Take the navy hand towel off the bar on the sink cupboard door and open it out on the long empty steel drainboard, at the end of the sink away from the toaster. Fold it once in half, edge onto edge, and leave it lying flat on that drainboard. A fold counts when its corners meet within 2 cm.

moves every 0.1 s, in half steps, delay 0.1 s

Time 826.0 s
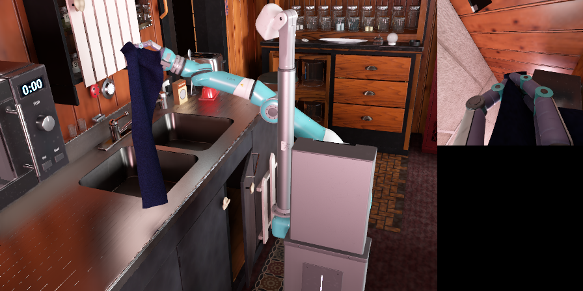C526 R429583603412454497453588504000t500495622i510505624m490507624e534638592

R484492496526510503500
R484492494528512503500
R486494494532514503500
R486492494532516503500
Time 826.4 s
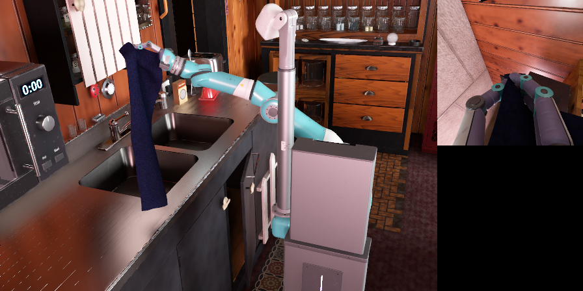C526 R429583601412452496453584526000t500495622i510506624m490507624e534637591

R486492494532516503500
R484492492534514503500
R484494494536514503500
R486494494536516503500
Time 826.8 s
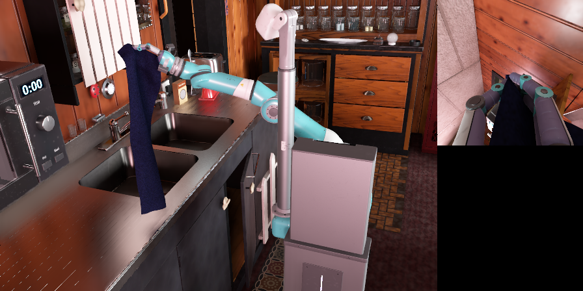C526 R429582598413451494455574550000t500495622i510506624m490506624e534637591

R486494494534516503500
R486492492534516503500
R486492492536516503500
R486492492536516503500
